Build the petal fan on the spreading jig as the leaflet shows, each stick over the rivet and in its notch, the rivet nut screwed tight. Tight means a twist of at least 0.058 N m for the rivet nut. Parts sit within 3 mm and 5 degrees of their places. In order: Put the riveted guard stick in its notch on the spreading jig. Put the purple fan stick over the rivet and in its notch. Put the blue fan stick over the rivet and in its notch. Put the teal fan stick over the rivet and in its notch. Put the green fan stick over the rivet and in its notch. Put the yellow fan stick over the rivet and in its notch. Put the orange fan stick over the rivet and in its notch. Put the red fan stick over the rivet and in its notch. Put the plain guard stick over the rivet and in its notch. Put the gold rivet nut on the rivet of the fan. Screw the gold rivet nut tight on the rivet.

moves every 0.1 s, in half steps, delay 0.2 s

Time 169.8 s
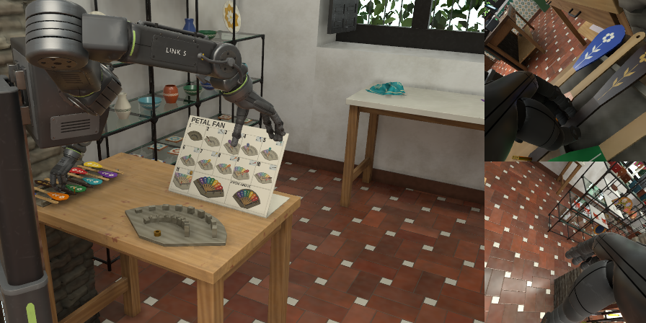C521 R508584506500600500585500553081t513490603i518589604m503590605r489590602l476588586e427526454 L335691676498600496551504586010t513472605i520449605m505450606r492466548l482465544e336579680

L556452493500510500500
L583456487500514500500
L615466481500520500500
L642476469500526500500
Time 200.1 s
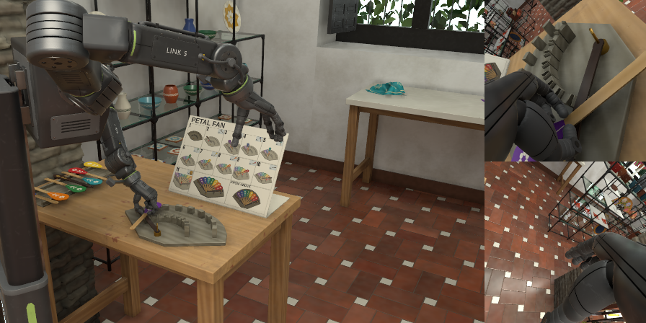C521 R508584506500600500585500553081t513490603i518589604m503590605r489590602l476588586e427526454 L424692626500600496403501524004t515474590i516452592m506464559r492466552l482467548e374595679

hold
L498498500m500500497r500500498l500499498
L498494500
L498484500e486496505
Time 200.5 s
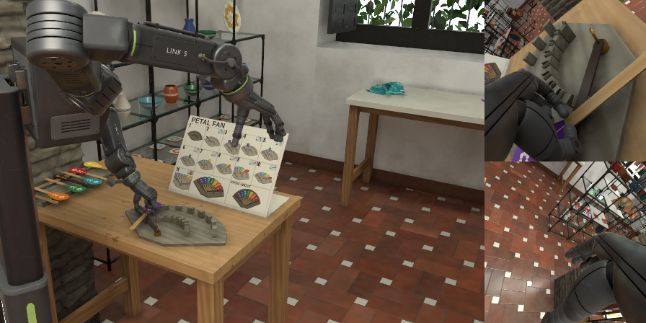C521 R508584506500600500585500553081t513490603i518589604m503590605r489590602l476588586e427526454 L424692626500600496403501524004t515474591i516452592m506464555r492466550l482467546e374595679

L498470500m500499499r500499499l500499498e476490507
L500458500500494500500e468490508
L506450500500486500500e472488508
L514452499500474498500r499499499
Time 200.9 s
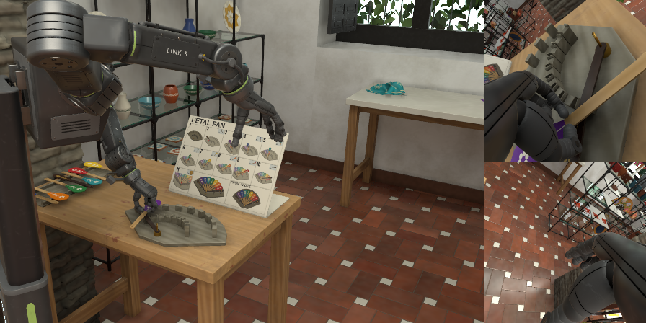C521 R508584506500600500585500553081t513490603i518589604m503590605r489590602l476588586e427526454 L424689626500600496403501523004t515474591i516452592m506463553r492466548l482465543e372595680

L520458499502462498500
L524468499502452498500
L524478499502446498500
L520488497500448498500e511532483
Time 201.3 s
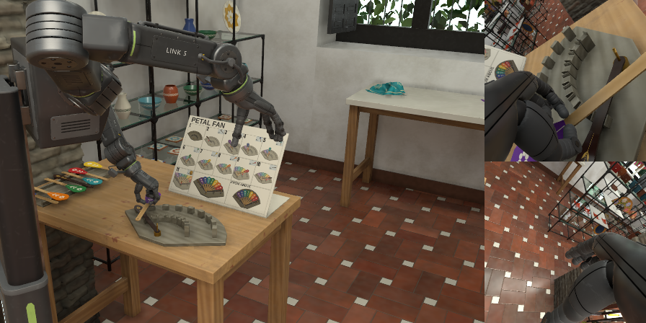C521 R508584506500600500585500553081t513490603i518589604m503590605r489590602l476588586e427526454 L426682626501600496400501509004t515474591i516452592m506463553r491465547l482465543e368594680

L514494499500454498500e513530483
L508498500500468498500e513522487
hold
L500500500502492498500
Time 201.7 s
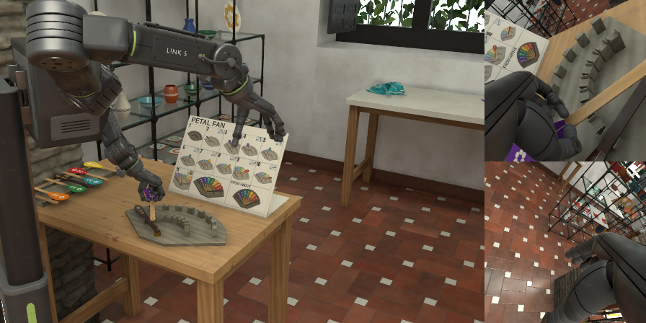C521 R508584506500600500585500553081t513490603i518589604m503590605r489590602l476588586e427526454 L430680626502600497402502481004t515474591i516452592m506463553r491465547l482465543e370598678

hold
hold
L498498498500500500500
hold
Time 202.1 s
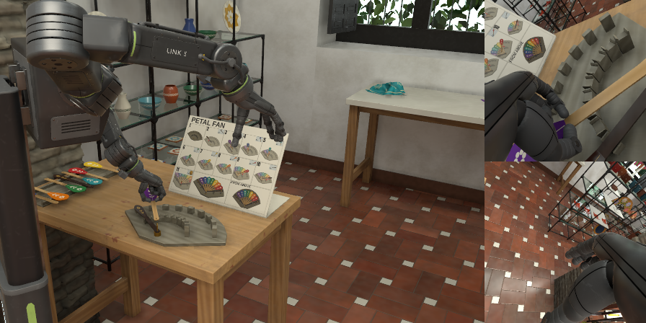C521 R508584506500600500585500553081t513490603i518589604m503590605r489590602l476588586e427526454 L430680626503600497403502476004t515474591i516452592m506463553r491465547l482465543e370600677

hold
L498508502494500502500
L498516502488500503500
L498522502
L498524502492500500500
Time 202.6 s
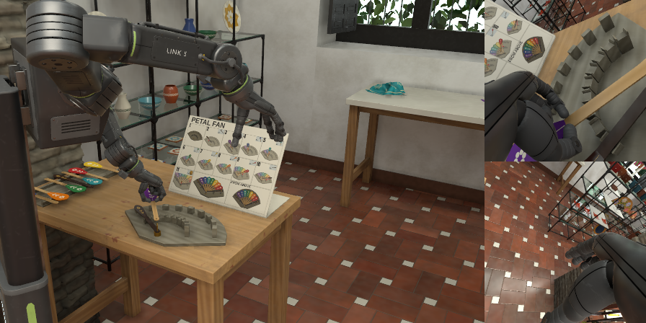C521 R508584506500600500585500553081t513490603i518589604m503590605r489590602l476588586e427526454 L430681625502600496403501476004t515474591i516452592m506463553r491465547l482465543e371600677

L498524500496500500500
L498524500
L498518500
hold
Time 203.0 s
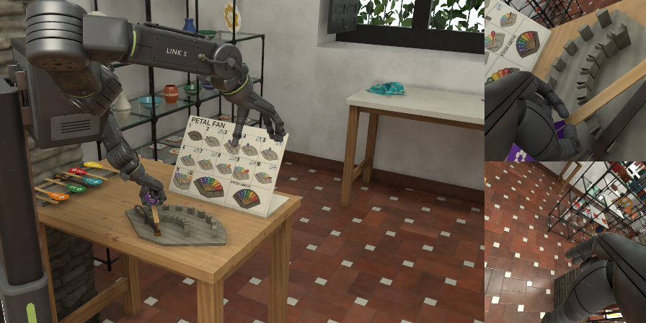C521 R508584506500600500585500553081t513490603i518589604m503590605r489590602l476588586e427526454 L430685626501600492403499476004t515474591i516452592m506463553r491465547l482465543e370601677

hold
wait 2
L498500498502500502500
L498502496504500504500
L498502498504500504500
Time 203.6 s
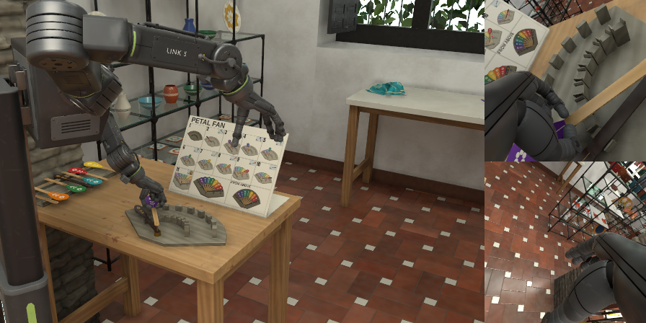C521 R508584506500600500585500553081t513490603i518589604m503590605r489590602l476588586e427526454 L430687626501600492403499476004t515474591i516452592m506463553r491465547l482465543e370602676

L498504502504500504500
L498502500
hold
L498504498
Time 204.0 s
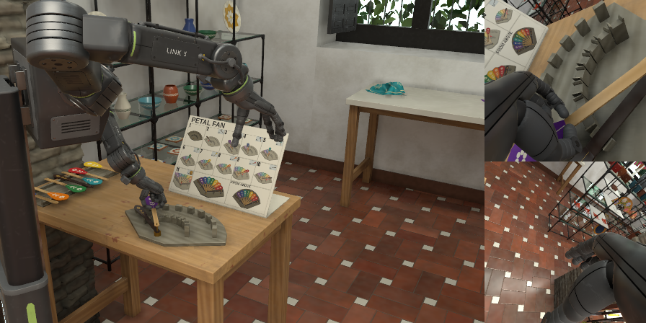C521 R508584506500600500585500553081t513490603i518589604m503590605r489590602l476588586e427526454 L430687625500600494403498476004t515474591i516452592m506463553r491465547l482465543e371602676

L498510500498500500500
L498516502496500498500
L496518502
L496516500496500498500
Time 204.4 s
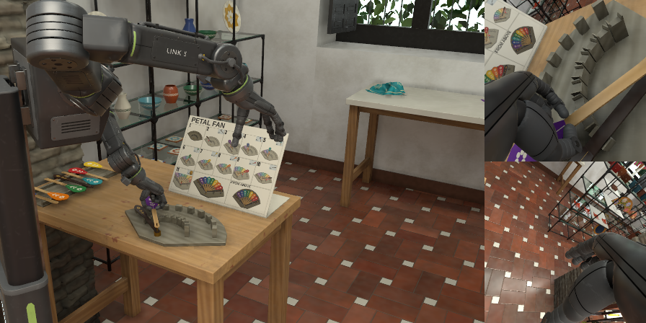C521 R508584506500600500585500553081t513490603i518589604m503590605r489590602l476588586e427526454 L430688625499600494403497476004t515474591i516452592m506463553r491465547l482465543e372603675

L498512500496500498500
hold
L498502500
hold
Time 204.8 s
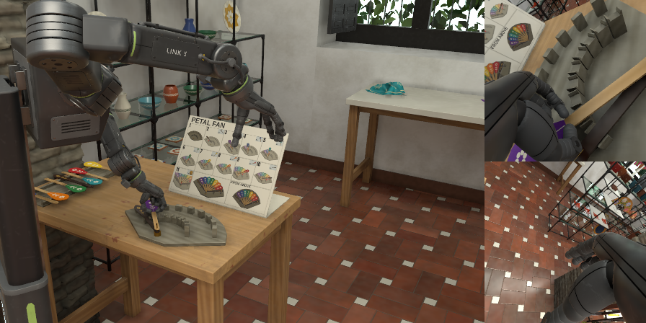C521 R508584506500600500585500553081t513490603i518589604m503590605r489590602l476588586e427526454 L430691626499600492403497476004t515474591i516452592m506463553r491465547l482465543e371604675

hold
Lt500497498i500502499
L498500500t500499500i500501500
Lt500501500i500499500
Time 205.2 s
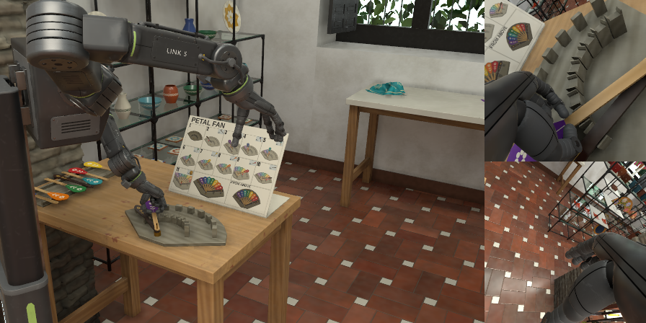C521 R508584506500600500585500553081t513490603i518589604m503590605r489590602l476588586e427526454 L430691626500600491403498476004t515474591i516452592m506463553r491465547l482465543e371604675

Lt500502500i500498500
Lt500503500i500497500
Lt500504500i499494500m500501504r500501503l500500502
Lt500501500m500501506l500501503
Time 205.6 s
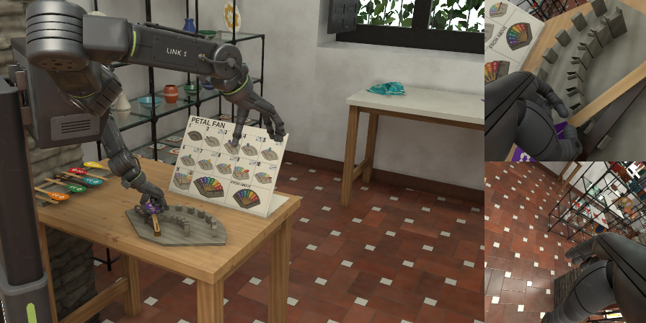C521 R508584506500600500585500553081t513490603i518589604m503590605r489590602l476588586e427526454 L430691626500600491403498476006t515475590i515450592m506463553r491465547l482465543e371604675

Lm500501506r500501506l501502505
Lm500500505l500501503
L498500500r500500504l500500502
Ll500500501
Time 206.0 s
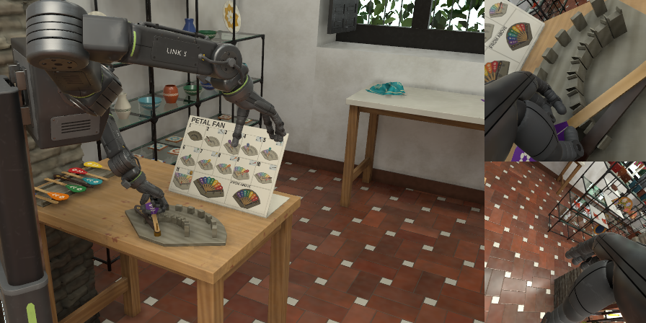C521 R508584506500600500585500553081t513490603i518589604m503590605r489590602l476588586e427526454 L430691626500600491403498476010t515477590i514445592m506464559r491466552l482467547e371604675

Ll500500501
Lm500500501r500500501l500500501
hold
L496494500l501500501
L496488500e504490504
L498476500
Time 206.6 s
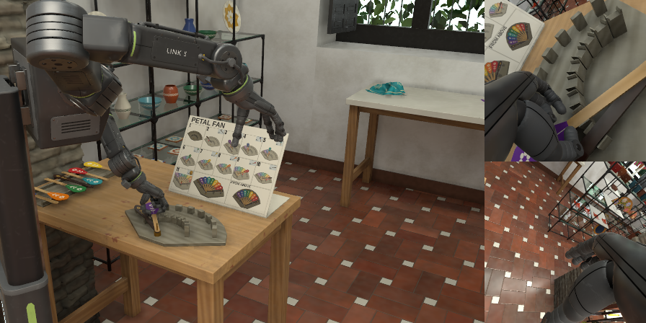C521 R508584506500600500585500553081t513490603i518589604m503590605r489590602l476588586e427526454 L430691626500600491403498476010t515477590i514445592m506464562r491466555l481467549e371604675

L498466500
L490458507500498502500
L477458519500492506500
L458462539499486510500
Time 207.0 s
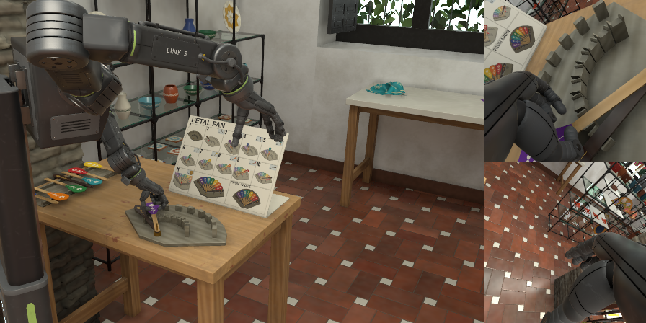C521 R508584506500600500585500553081t513490603i518589604m503590605r489590602l476588586e427526454 L430688626500600491403498476010t515477590i514445592m506464562r491466556l482467549e371602676

L435468558499480514500
L411476578499474516500e421442527
L383484593497466520500e401434522
L364490600497462520500e387428515
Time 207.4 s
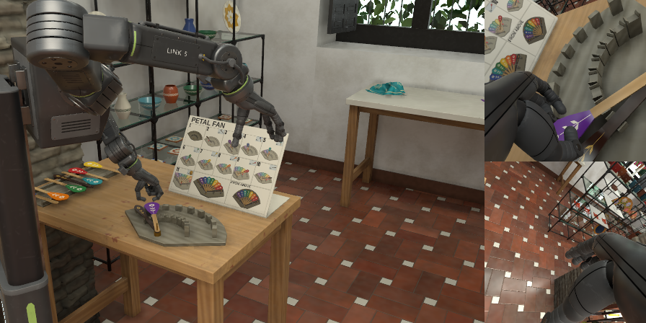C521 R508584506500600500585500553081t513490603i518589604m503590605r489590602l476588586e427526454 L424682632495599490405492469010t515477590i514445592m506464562r491466556l482467549e366597679

L350494599497458520500e376426504
L341498594499460516500e373428490
L335498586501460514500e383426481
L330500575503462510500
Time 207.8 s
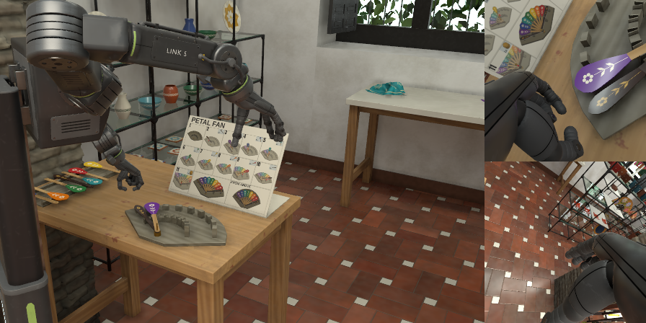C521 R508584506500600500585500553081t513490603i518589604m503590605r489590602l476588586e427526454 L403680648487598487415482450010t515477590i514445592m506464562r491466556l482467549e349586682

L328500565506464508500
L331500550508468506500
L340500540508472502500
L350498529510476499500
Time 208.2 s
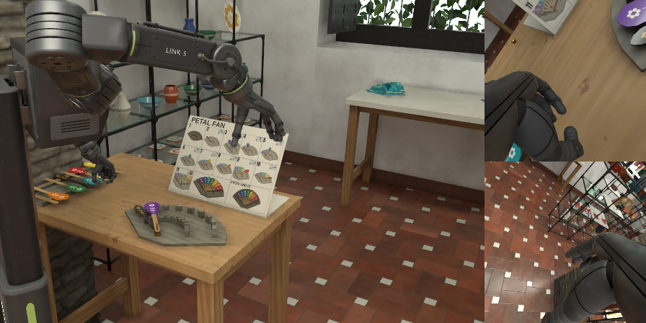C521 R508584506500600500585500553081t513490603i518589604m503590605r489590602l476588586e427526454 L377680660485598486428479434010t515477590i514445592m506464562r491466556l482467549e330574679

L361498521510478497500
L367502514512480497500
L370508508514482497500
L372518502514484495500
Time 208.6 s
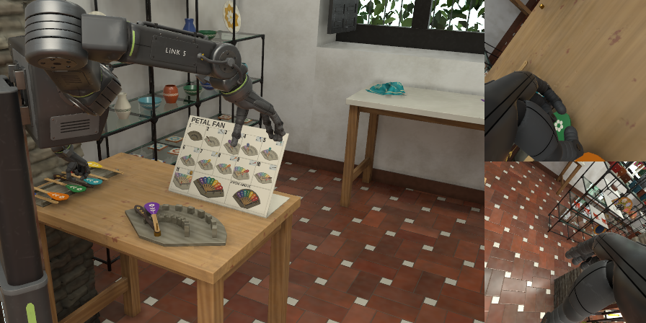C521 R507584506500600500585500553081t513490603i518589604m503590605r489590602l476588586e427526454 L353680665487599489438483423010t515477590i514445592m506464562r491466556l482467549e321566674

L370528498516486495500
L377536493516488495500e525564509
L391542491516490495500e518576501
L413540489514492495500e507572492
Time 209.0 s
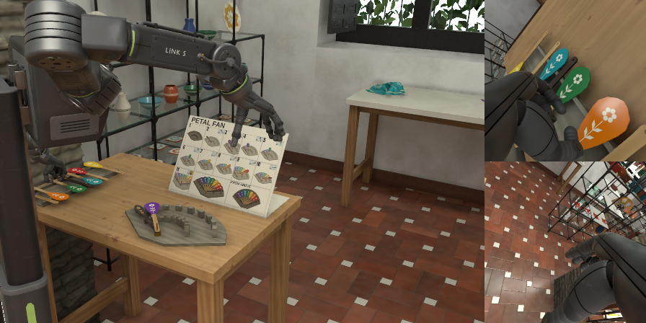C521 R507584506500600500585500553081t513490603i518589604m503590605r489590602l476588586e427526454 L332683666491599496445491417010t515477590i514445592m506464562r491466556l482467549e320567674

L431534488510494495500
L451522491508494498500
L472512494
hold
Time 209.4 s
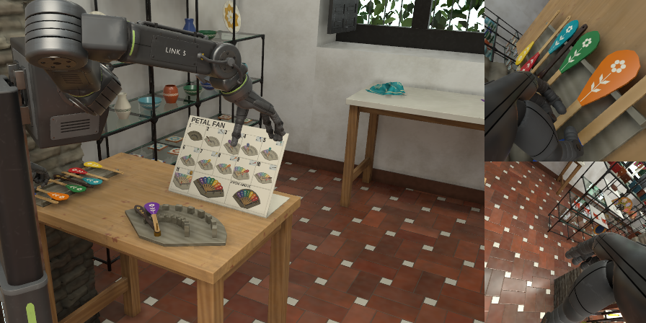C521 R507584506500600500585500553081t513490603i518589604m503590605r489590602l476588586e427526454 L318689665494600502448499415010t515477590i514445592m506464562r491466556l482467549e322578673

L498502498
hold
hold
hold
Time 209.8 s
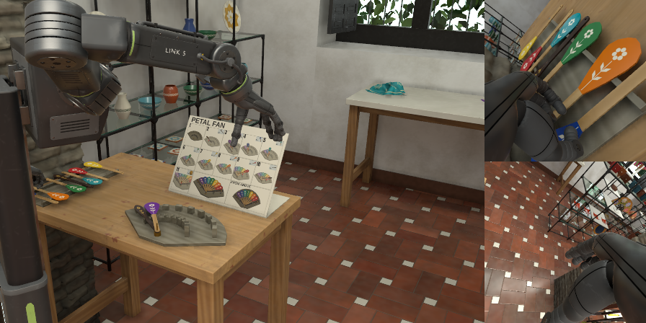C521 R507584506500600500585500553081t513490603i518589604m503590605r489590602l476588586e427526454 L316690665494600503449500414010t515477590i514445592m506464562r491466556l482467549e322581672

hold
hold
L502500500
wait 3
L504508498502500500500
L506516494504500502500
L506524494
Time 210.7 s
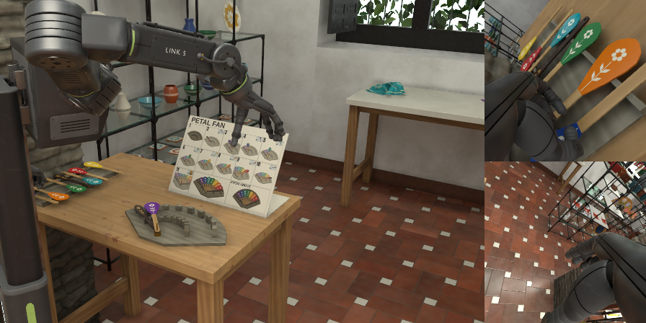C521 R507584506500600500585500553081t513490603i518589604m503590605r489590602l476588586e427526454 L316690665494600503449500414010t515477590i514445592m506464562r491466556l482467549e322581672

L504526496e499528490
L502522498e495520490
L500516500
hold
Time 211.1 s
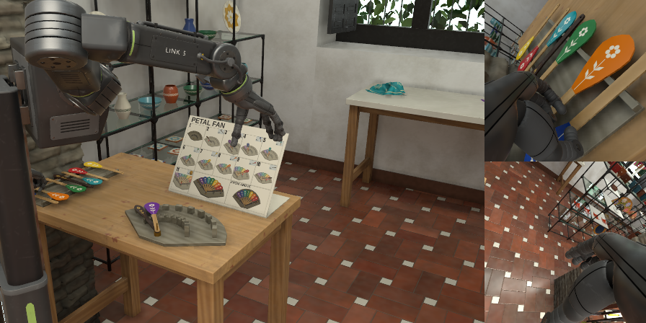C521 R507584506500600500585500553081t513490603i518589604m503590605r489590602l476588586e427526454 L317693664493600505449501414010t515477590i514445592m506464562r491466556l482467549e323585672

L500504500
hold
hold
hold
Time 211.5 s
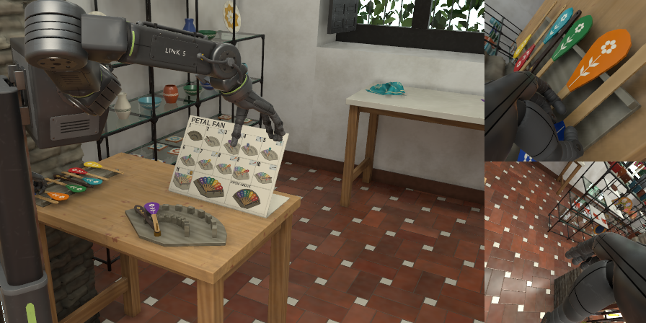C521 R507584506500600500585500553081t513490603i518589604m503590605r489590602l476588586e427526454 L317695664493600505449501414010t515477590i514445592m506464562r491466556l482467549e322586671

Lt500495500i501505500
hold
Li501506500
Li501506500
Lt500502499i500502498
Lt500499498i500503497m500500498r500500498l500500499
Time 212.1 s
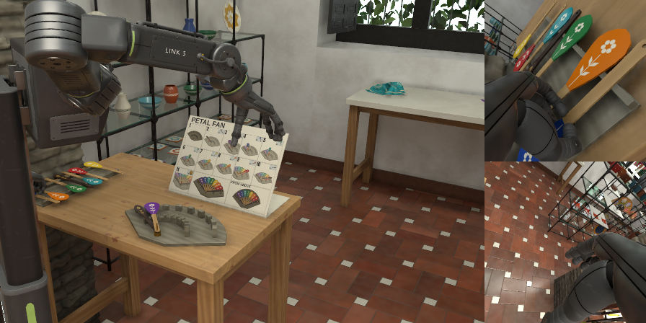C521 R507584506500600500585500553081t513490603i518589604m503590605r489590602l476588586e427526454 L317695664493600505449501414004t515473591i515449592m506464562r491466556l482467549e322586671

Lt500497498m500500497l500500498
Lt500496498i500503499r500500497
Lt501495498i501504499m500500497l500500498
Lm500500497r500500498l501500498
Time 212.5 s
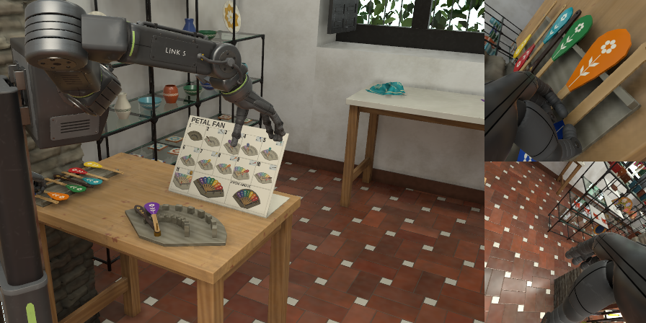C521 R507584506500600500585500553081t513490603i518589604m503590605r489590602l476588586e427526454 L317695664493600505449501414004t515474590i515451591m506464560r491466554l482467548e322586671

Lt501494498r500500498
Lm500500497r500500498l500499498
hold
Lm500500497r500500498l500500498
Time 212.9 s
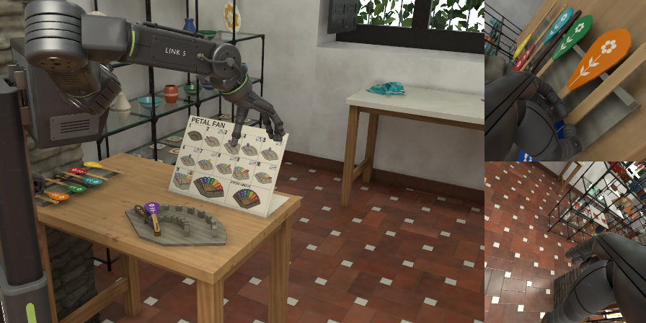C521 R507584506500600500585500553081t513490603i518589604m503590605r489590602l476588586e427526454 L317695664493600505449501414004t515474590i516451591m506464557r492466551l482467546e322586671

L500500500
L500496500m500499498r500499498l500499498
L500490500
L500476500
L504462498
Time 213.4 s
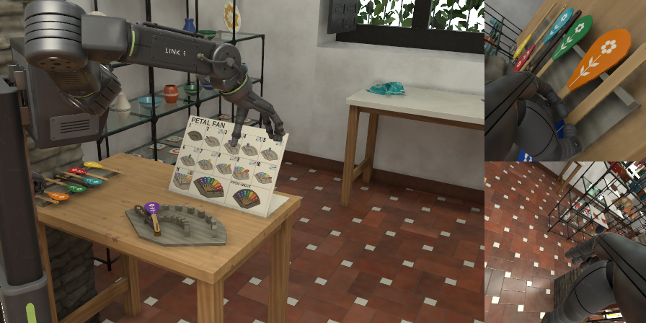C521 R507584506500600500585500553081t513490603i518589604m503590605r489590602l476588586e427526454 L317695664493600505449501414004t515473590i516451592m506463553r492466549l482466543e322586671

L518448495i500505498m500499500r500499499
L535440488
L563442480500502498500
L586448473498504498500
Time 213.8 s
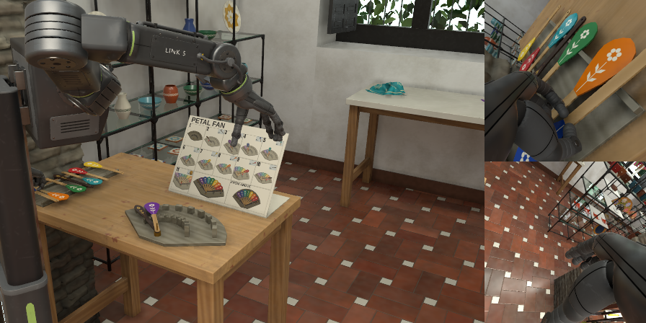C521 R507584506500600500585500553081t513490603i518589604m503590605r489590602l476588586e427526454 L318690664493600505449501414004t515473590i515451592m506462553r492465548l482465543e321581672

L614462467498506498500
L634474462498510498500
L646486457498514496500
L648494455496518496500
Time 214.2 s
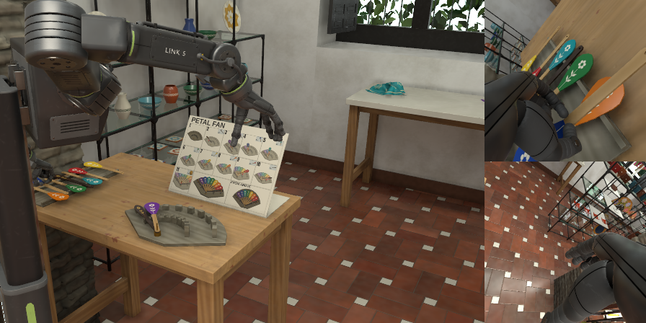C521 R507584506500600500585500553081t513490603i518589604m503590605r489590602l476588586e427526454 L329682660493600505448501415004t515473590i515451592m506462553r492465547l482465543e321573674

L646498457496520496500
L642498457496522498500
L638498458496526498500
L636498458496528498500
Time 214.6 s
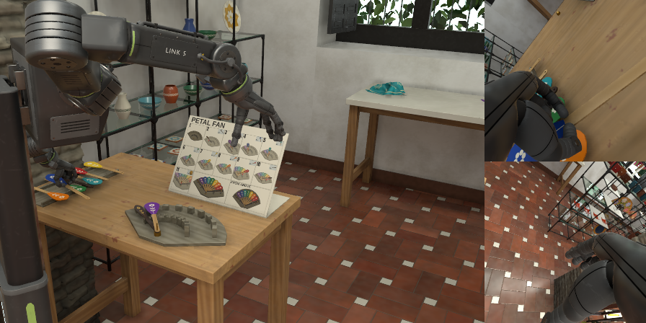C521 R508584506500600500585500553081t513490603i518589604m503590605r489590602l476588586e427526454 L352680653494600504441500419004t515473590i515451592m506462553r492465547l482465543e323577674

L634500460496530498500e542556503
L632500460498532498500e551556507
L630498460498536498500
L630498460496538498500
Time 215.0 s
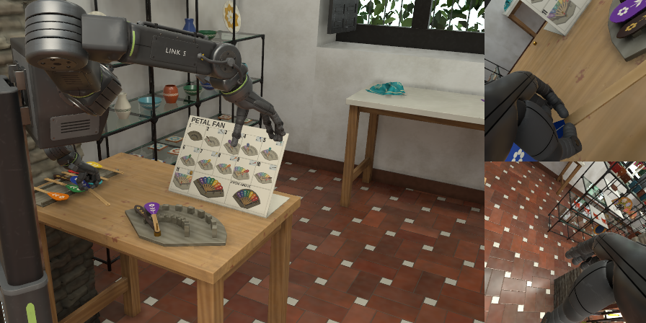C521 R508584506500600500585500553081t513490603i518589604m503590605r489590602l476588586e427526454 L374680646495600503430499429004t515473590i515451592m506462553r492465547l482465543e328585675

L630498460496542498500
L630498460496544498500
L630498462496548498500
L630498460496550498500e584534505
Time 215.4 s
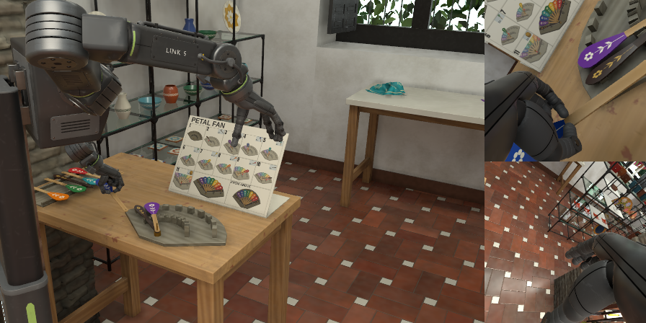C521 R508584506500600500585500553081t513490603i518589604m503590605r489590602l476588586e427526454 L395680640496600502417498444004t515473590i515451592m506462553r492465547l482465543e337594675

L632500460496552498500e593528506
L628500462496554496500e598522504
L616500467498550496500
L598498470498546498500
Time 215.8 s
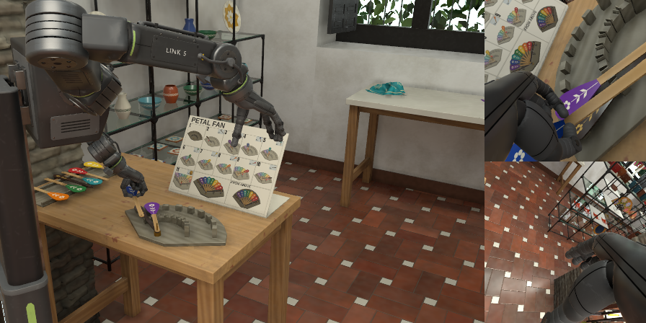C521 R508584506500600500585500553081t513490603i518589604m503590605r489590602l476588586e427526454 L416680633497600501405497468004t515473590i515451592m506462553r492465547l482465543e350600676

L577498477498536498500
L555498483498528498500t499496498i501505497r500499499
L531498490
hold
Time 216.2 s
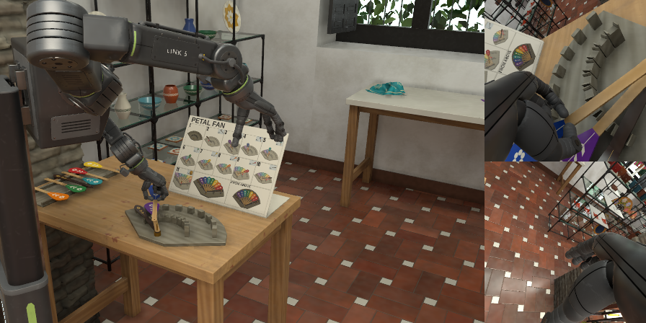C521 R508584506500600500585500553081t513490603i518589604m503590605r489590602l476588586e427526454 L433680628498600501400498494004t515473590i515451592m506462553r492465547l482465543e364603676

hold
L500500500
hold
hold
